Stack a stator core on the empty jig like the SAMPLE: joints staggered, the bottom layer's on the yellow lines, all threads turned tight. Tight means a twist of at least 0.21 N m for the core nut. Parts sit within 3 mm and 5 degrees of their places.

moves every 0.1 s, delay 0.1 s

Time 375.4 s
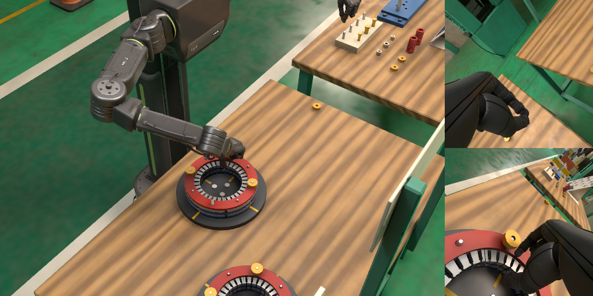C546 R503772496500600501557499582016t512520604i513559605m505538552r491536547l482535543e423712498 L604734627500600500442500581000t512467603i516458605m505463557r492466551l482466546e558709712

R480499524i499508500m500498506r500499505l500498504
R489500525i499511501m500499506l501497504
R499500521i499513501m500500505r500500502l501499504
R511500508i499512501r500500503l501500503
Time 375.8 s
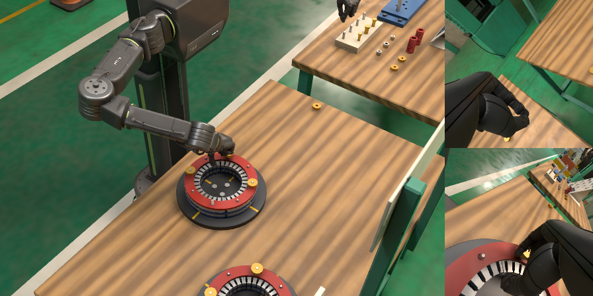C546 R496772502500600500557500582023t512512604i513560605m505536559r492534551l482533546e416713500 L604734628500600500442500581000t512467603i516458605m505463557r492466551l482466546e558709712

R519500495i500503500
R521500483i500498500 Li500499500
R518500475r500500502l500500501
R510500474i498490500
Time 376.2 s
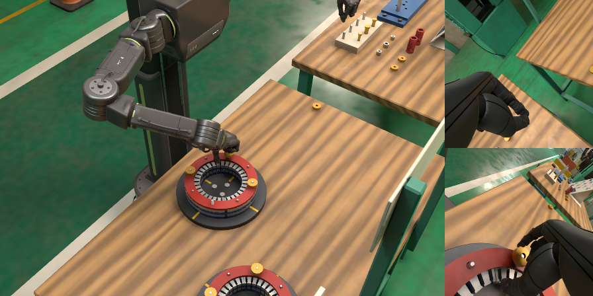C546 R501772503500600501556500583032t512512604i514575605m505536562r492534554l482533549e420713498 L604734628500600500442500581000t512467603i516458605m505463557r492466551l482466546e559709712

R499500479i499486500
R487500492i501487500
R479499506i501496500
R478499519i500501500
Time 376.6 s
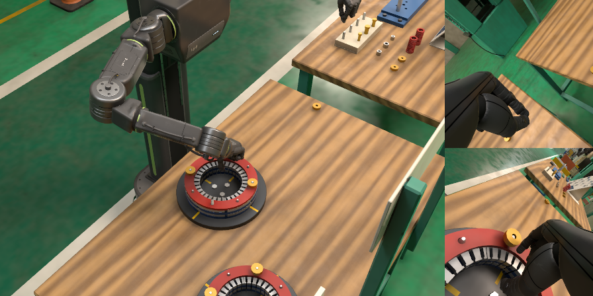C546 R502772495500600501557500582026t512512604i512565605m505536562r492534555l482533550e423713498 L604734627500600500442500581000t512467603i516458605m505463557r492466551l482466546e558709712

R481500526i500504500
R490500527i500508501m500500501
R500501521i500511501e498497501 Le501499499
R511500508i500511501
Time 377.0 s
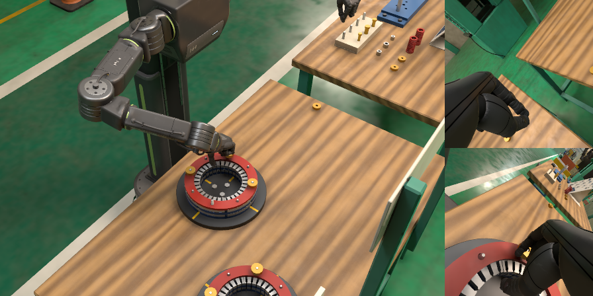C546 R497772500500600500557500582023t512512604i513559604m505536562r492534555l482533550e416713500 L604734627500600500442500581000t512467603i516458605m505463557r492466551l482466546e558709712

R519500495i500504500
R520500483i499500500
R518500475i498497500
R510500473i498491500
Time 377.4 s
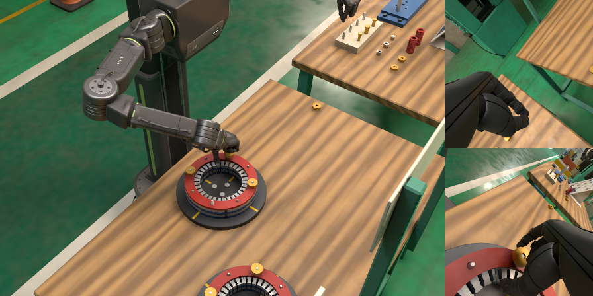C546 R501772503500600500556500583031t512512604i515575605m505536563r492534555l482533550e420712498 L604734628500600500442500581000t512467603i516458605m505463557r492466551l482466546e559709712

R499500478i499486500
R487500492i500486500
R479499506i500495500
R478499519i500501500
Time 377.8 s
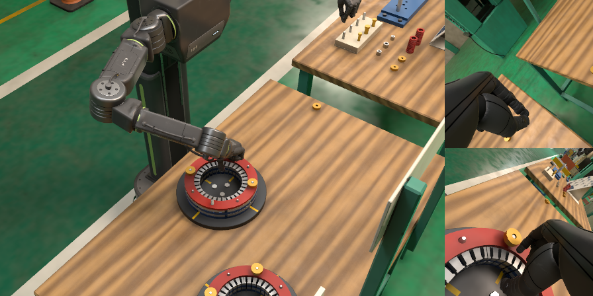C546 R502773495500600501557500582026t512512604i512565605m505536563r492534555l482533550e423712498 L604734627500600500442500581000t512467603i516458605m505463557r492466551l482466546e558709712

R481499526i501504500
R490500526i501508500
R500500521i500511501
R512500508i499511501
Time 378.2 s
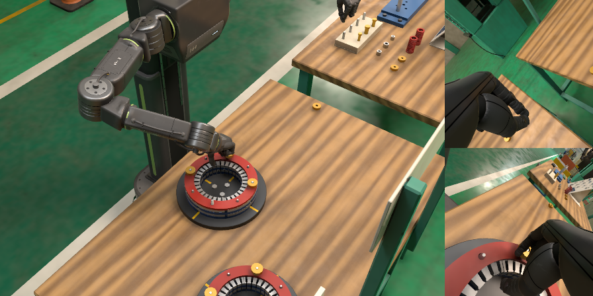C546 R496772502500600500557500582024t512512604i513560605m505536563r492534555l482533550e416713500 L604734628500600500442500581000t512467603i516458605m505463557r492466551l482466546e558709712

R519500495i500502500
R520500483e525496493 Le500499499
R518500475i499496500
R509500473i498491500
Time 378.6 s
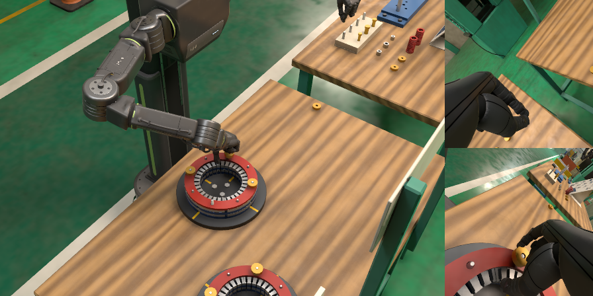C546 R500772503500600500557500582030t512512604i515573605m505536563r492534555l482533550e420713498 L604734628500600500442500581000t512467603i516458605m505463557r492466551l482466546e559709712

R499500478i498486500
R486500492i500486500
R479499506i500495500
R478499519i500501500
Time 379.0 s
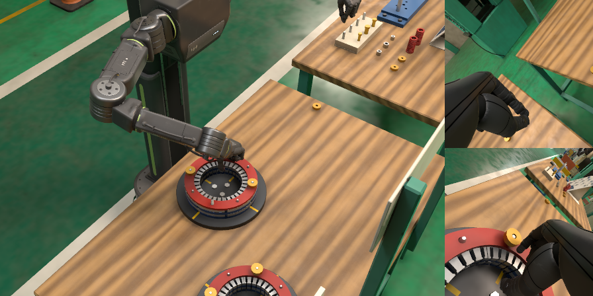C546 R503773496500600501557500582027t512512604i512566605m505536563r492534555l482533550e423712498 L605734628500600500442500581000t512467603i516458605m505463557r492466551l482466546e558709712

R482499526i500504500
R490500526i501508501
R500500521i500511501
R511501508i500511501
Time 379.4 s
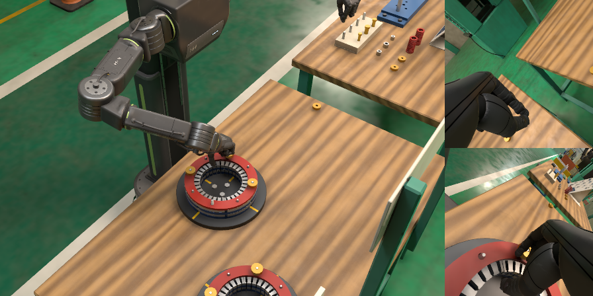C546 R496772501500600500557500582024t512512604i513560605m505536563r492534555l482533550e416713500 L604734628500600500442500581000t512467603i516458605m505463557r492466551l482466546e558709712

R519500495i500503500
R520500483
R518500475i498496500e524496493 Le500500500
R510500474i498491500 Li500500499
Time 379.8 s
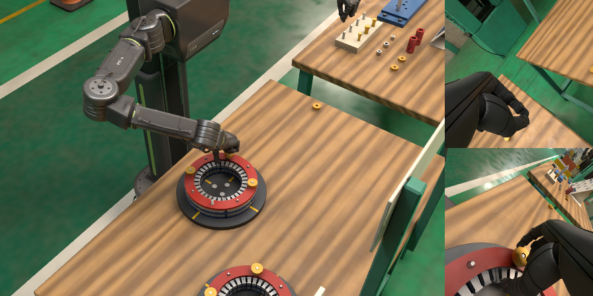C546 R501772503500600500556500583031t512512604i515575605m505536563r492534555l482533550e420713498 L604734628500600500442500581000t512467603i516458605m505463557r492466551l482466546e559709712

R499500479i498486500
R487500492i500487500
R479499506i500496500
R478499519i500501500
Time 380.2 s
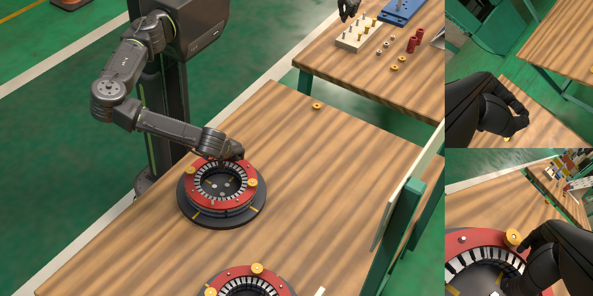C546 R502773496500600501557500582027t512512604i512565605m505536563r492534555l482533550e423712498 L604734627500600500442500581000t512467603i516458605m505463557r492466551l482466546e558709712

R481499526i501504500
R489500526i501508501 Li500499500
R499501521i500511501
R511501508i500511501
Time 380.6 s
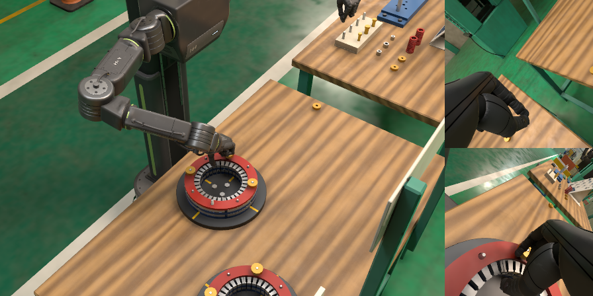C546 R496772501500600500557500582024t512512604i513560605m505536563r492534555l482533550e416713500 L604734627500600500442500581000t512467603i516458605m505463557r492466551l482466546e558709712

R519500495i500502500
R520500483
R518499475i498496500
R510499474i498491500
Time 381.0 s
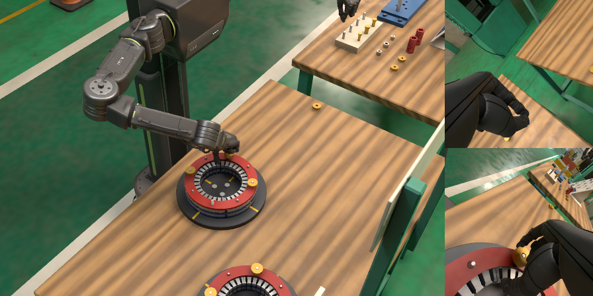C546 R501773503500600501556500583031t512512604i515575605m505536563r492534555l482533550e420713498 L604734628500600500442500581000t512467603i516458605m505463557r492466551l482466546e559709712

R499500478i498485500
R487500492i500486499
R479499506i500495499
R478499519i500501500
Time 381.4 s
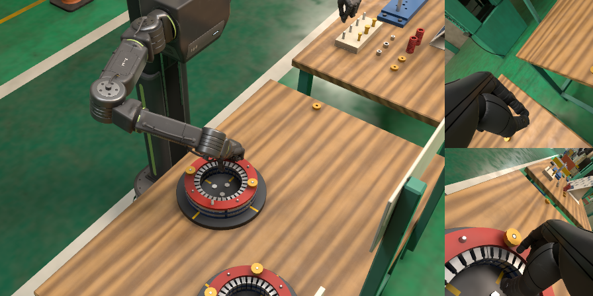C546 R502773495500600501557500582026t512512604i512564605m505536563r492534555l482533550e423713498 L604734627500600500442500581000t512467603i516458605m505463557r492466551l482466546e559709712

R481499526i500504501
R490500526i501508501
R500501521i500511501
R512501508i500511501e512496496 Le500499499
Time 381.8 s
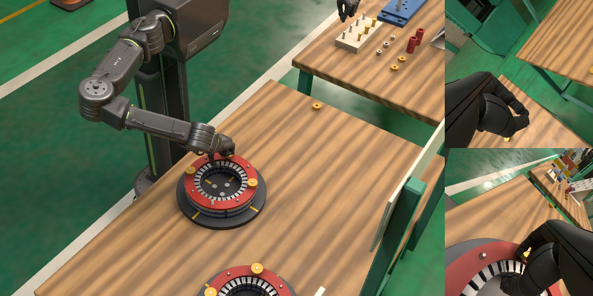C546 R496773502500600500557500582024t512512604i513560605m505536563r492534555l482533550e416713500 L604734628500600500442500581000t512467603i516458605m505463557r492466551l482466546e558709712

R518500497i500503500 Li500499500
R515499492i500499500
hold
Ri498493500
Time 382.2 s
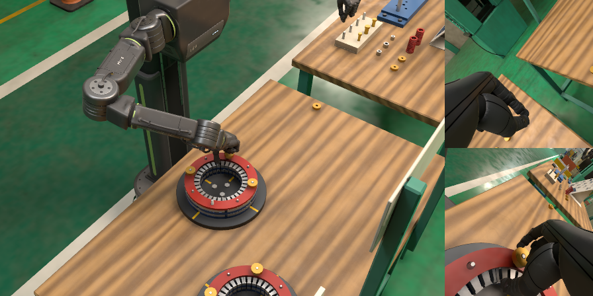C546 R501773503500600500557500582030t512512604i514573605m505536563r492534555l482533550e420712499 L604734628500600500442500581000t512467603i516458605m505463557r492466551l482466546e559709712

Ri498490500
Ri498489500
Ri499487500
Ri499485499
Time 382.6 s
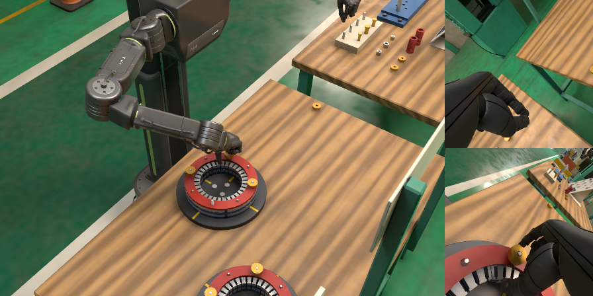C546 R502773503500600500557500582031t512512604i513575605m505536563r492534555l482533550e421712498 L604734628500600500442500581000t512467603i516458605m505463557r492466551l482466546e558709712

Ri500484499
R498500498i500483499
Ri501482499
Ri501481498
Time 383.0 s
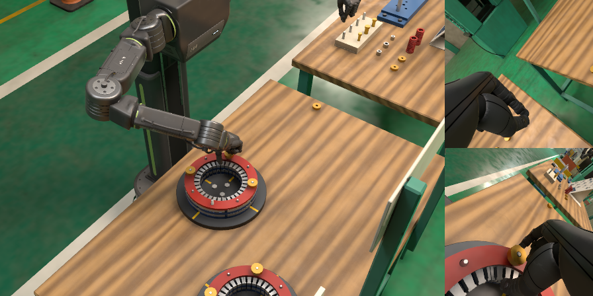C546 R502773503500600500557500582031t512512604i512573605m505536563r492534555l482533550e421712498 L604734628500600500442500581000t512467603i516458605m505463557r492466551l482466546e558709712

Ri501481498
Ri501480498
R500500491i502479498 Li500498500
R505500482i502478497 Li500498500
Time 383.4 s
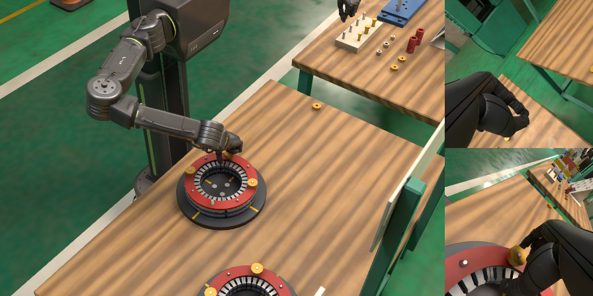C546 R502773503500600500557500582030t512512604i511572605m505536563r492534555l482533550e421712498 L604734628500600500442500581000t512467603i516458605m505463557r492466551l482466546e558709712

R505500475i503477497 Li500499500
R499500475i503476497
R489500486i503481497
R482499500i500502501
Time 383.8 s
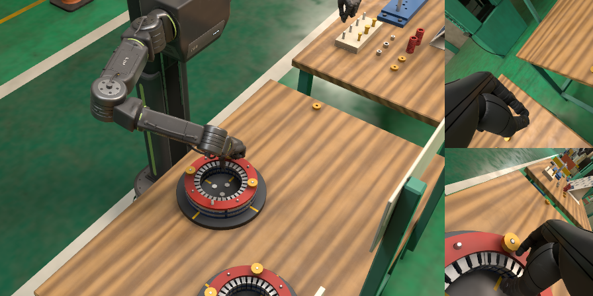C546 R504773497500600500557500582021t512512604i513554604m505536563r492534555l482533550e424712497 L605734628500600500442500581000t512467603i516458605m505463557r492466551l482466546e559709712

R479499514i499514502
R480499523i499515502
R486500525i499510501
R494500523i499510501
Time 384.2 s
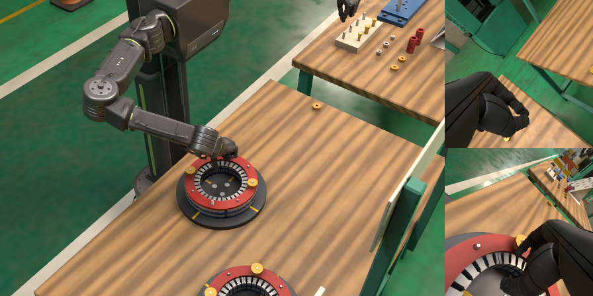C546 R499773498500600500557500582023t512512604i513558604m505536563r492534555l482533550e418713499 L604734628500600500442500581000t512467603i516458605m505463557r492466551l482466546e558709712

R505501514i499512501
R515500502
R520500491i500501500
R520500484e523497493
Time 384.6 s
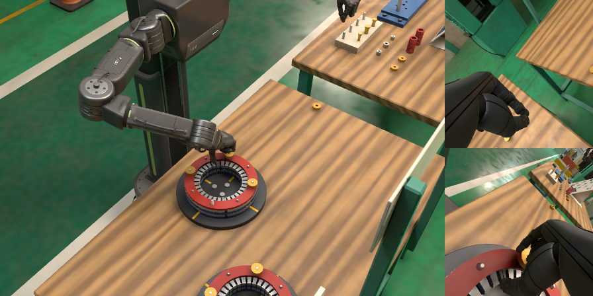C546 R497773504500600500557500582027t512512604i513567605m505536563r492534555l482533550e417713499 L604734628500600500442500581000t512467603i516458605m505463557r492466551l482466546e558709712

R516500479e520497494
R508500478i498490500e512498497 Li500499500
R499500481i499488500e504499499
R491500487i500488500e498500500
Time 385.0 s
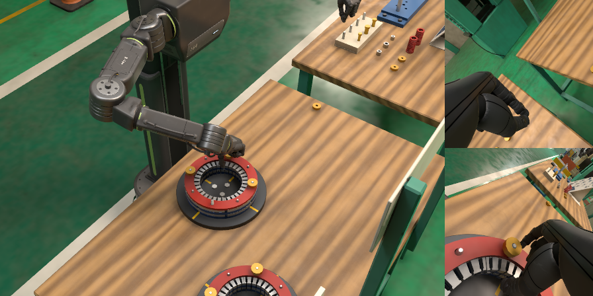C546 R504773499500600501557500582031t512512604i512574605m505536563r492534555l482533550e424712497 L605734628500600500442500581000t512467603i516458605m505463557r492466551l482466546e558708712

R486499495i500493500
R483499504i500499500
R483500511i500503500
R484500516
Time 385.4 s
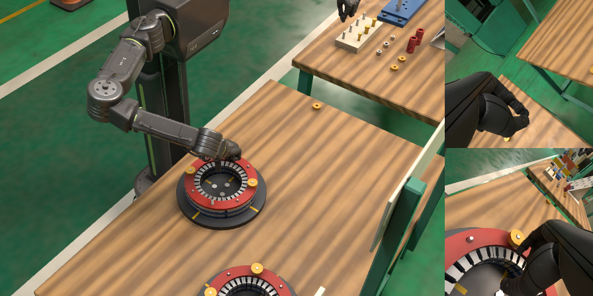C546 R501773496500600500557500582025t512512604i512563605m505536563r492534555l482533550e422712498 L604734628500600500442500581000t512467603i516458605m505463557r492466551l482466546e558708712

R488500520i501506500
R493500522i501508501
R500500520i500510501
R507500514i500510501
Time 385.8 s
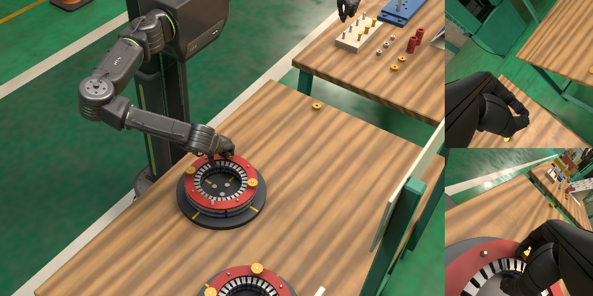C546 R496773501500600500557500582024t512512604i513561605m505536563r492534555l482533550e416713500 L604734627500600500442500581000t512467603i516458605m505463557r492466551l482466546e558708712

R512500506i499503500 Li500499500
R515500498i499499500
R515500490i499497500
R515499483i499496500
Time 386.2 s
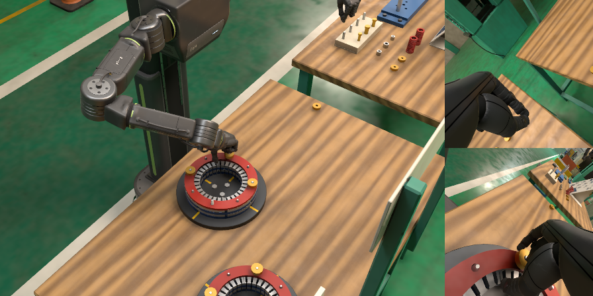C546 R499773504500600500557500582029t512512604i513570606m505536563r492534555l482533550e418713499 L604734628500600500442500581000t512467603i516458605m505463557r492466551l482466546e558708712

R512499479i499493499
R507500478i499489499
R498500481i500487499
R491500487i501489500
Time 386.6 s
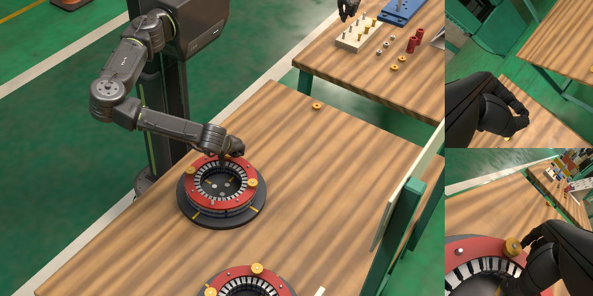C546 R504773499500600500557500582030t512512604i512572605m505536563r492534555l482533550e424713497 L605734628500600500442500581000t512467603i516458605m505463557r492466551l482466546e558708712

R485499495
R484499503i500502501
R483499511i500504500
R485500517i500504500 Li500499500
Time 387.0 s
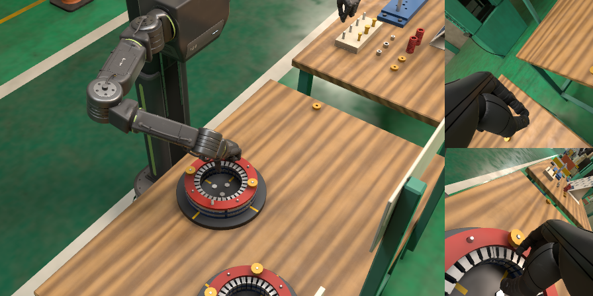C546 R500773496500600500557500582025t512512604i513562605m505536563r492534555l482533550e421713498 L604734628500600500442500581000t512467603i516458605m505463557r492466551l482466546e558708712

R487500521i500505500
R492500523i500508501
R499500519i500510501
R507500514i500510501
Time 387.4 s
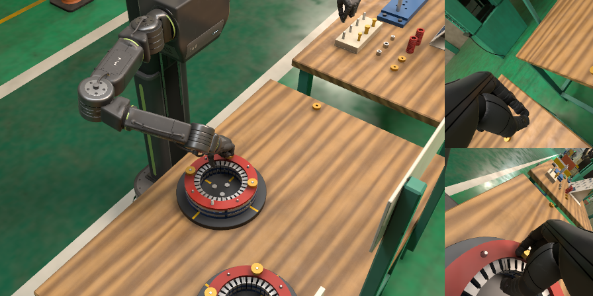C546 R496773501500600500557500582024t512512604i513561605m505536563r492534555l482533550e416713500 L604734627500600500442500581000t512467603i516458605m505463557r492466551l482466546e558708712

R513500505i500502500e512496496 Le501500499
R515499497i500498500
R515499497
R514500503i499497500
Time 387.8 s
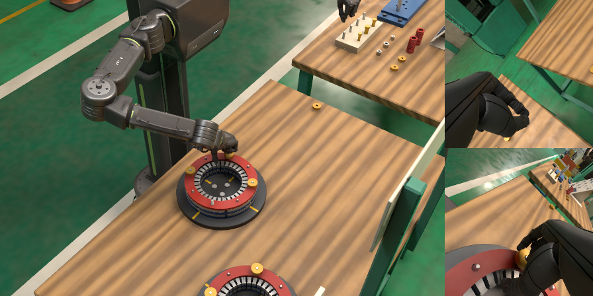C546 R499773504500600500557500582029t512512604i513570605m505536563r492534555l482533550e418713499 L604734628500600500442500581000t512467603i516458605m505463557r492466551l482466546e558708712

R513501507i497496499
R509501507i498495499
Ri499498500 Li500499500
R500499504
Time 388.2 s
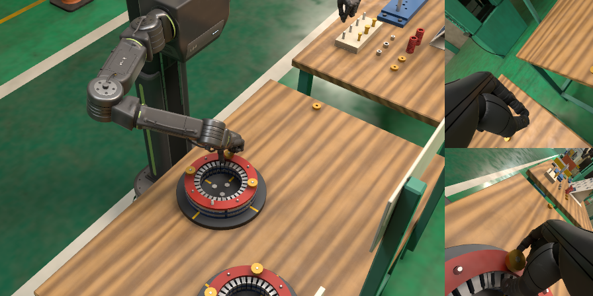C546 R504774505500600500557500582027t512512604i512566605m505536563r492534555l482533550e422713498 L604734628500600500442500581000t512467603i516458605m505463557r492466551l482466546e559708712

Ri500501500
hold
hold
hold
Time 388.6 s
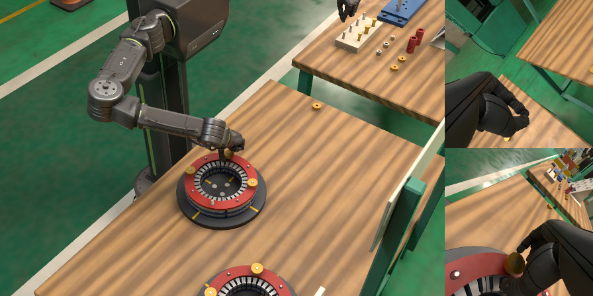C546 R504774506500600500557500582027t512512604i512566605m505536563r492534555l482533550e422713498 L604734628500600500442500581000t512467603i516458605m505463557r492466551l482466546e558709712

hold
hold
R499499501500501500500t500505500i500495500
R499499500500503500500
R499499500500504500500t500505500i500495500 Li500499500
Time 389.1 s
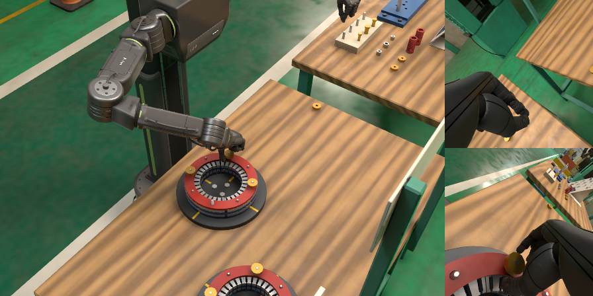C546 R504774506500600500557500582024t512514604i512564605m505536563r492534555l482533550e422713498 L604734628500600500442500581000t512467603i516458605m505463557r492466551l482466546e558709712

R499499501t500504500i500496500
Rt500503500i500496500
Rt500503500i500496500
Rt500503500i500496500
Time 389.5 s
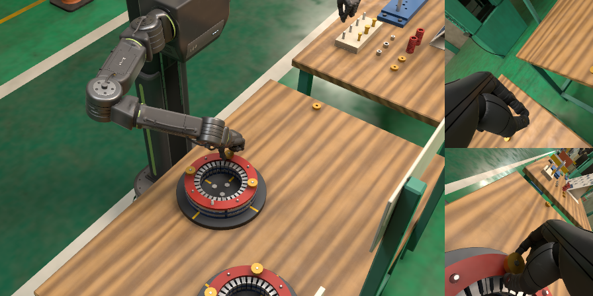C546 R504773506500600500560500580017t512519604i512560605m505536563r492534555l482533550e421713498 L604734628500600500442500581000t512467603i516458605m505463557r492466551l482466546e558709712

Rt500503500i500501500
Rt500504500
Rt500505499i501493499m500500499
Rt502517495i503480495m500500498r500500498l500500498
Rt503526490i504472489m500500497
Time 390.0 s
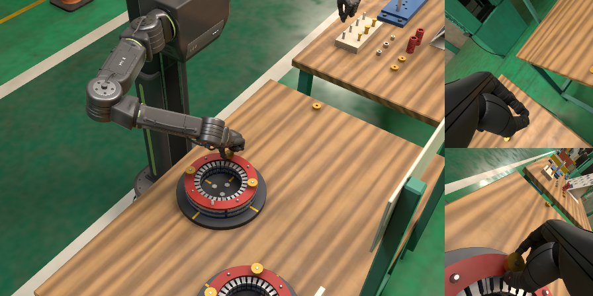C546 R504773506500600500560500580013t512522604i513559605m505536562r492534555l482533550e421713498 L604734628500600500442500581000t512467603i516458605m505463557r492466551l482466546e558709712

R500500501499506500500m500500497r500500498l501500498 Li500499500
R499500501499517500500t503528489i502472488m500500497r500500498l501500498
R499499501500523500500t505530487i498471486m500500497r500500498
R499499501500522499500t508530487r500500498l500500498
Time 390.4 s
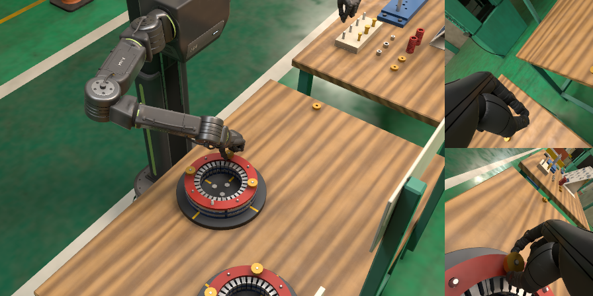C546 R504774506499600500567501574011t509523604i517556605m505536558r492534552l483533547e420713498 L604734628500600500442500581000t512467603i516458605m505463557r492466551l482466546e558709712

R500499499500518499500i503471487m500500497r500500498l500500498
R501499499500515499500t510531486r500500498
R500499499500514500500
R500499499500514500500t508530487i505471487m500501498r500500498l500501498
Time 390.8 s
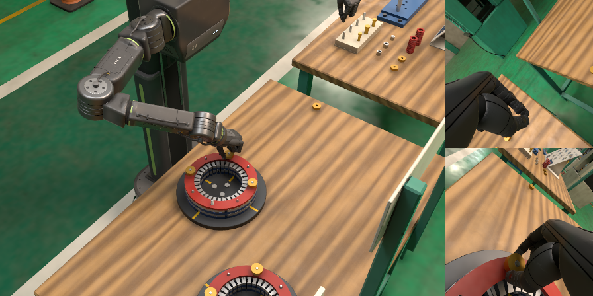C546 R504774507500600500581500559011t511523604i513556605m505536555r492534550l482533545e416713500 L604734628500600500442500581000t512467603i516458605m505463557r492466551l482466546e559708712

R500499499500514500500
R500499499500514499500
R500499499500512499500 Li500499500
R500499499500510499500t509531486r500501499l500501499
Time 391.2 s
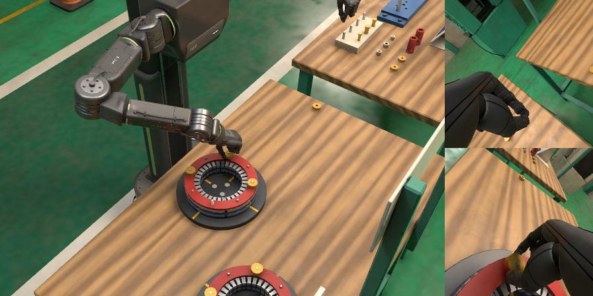C546 R504773507500600500588500547012t510523604i514557605m505537553r492534548l482534543e413713501 L604734628500600500442500581000t512467603i516458605m505463557r492466551l482466546e559708712

R500499499500508500500
R500499499500506500500
R500499499500505500500t511530487r499501499
R500499499500505499500
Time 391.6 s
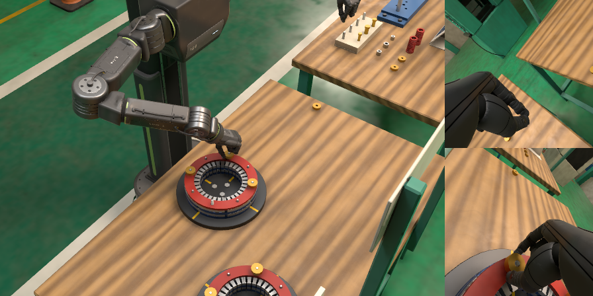C546 R504773507500600500592500540012t510523604i514557605m505537553r492535547l482535542e412713501 L604734628500600500442500581000t512467603i516458605m505463557r492466551l482466546e559708712

R500499498500505499500
R500500498499506500500
R500499499499506500500t512531486r500501500
R500499499500506500500
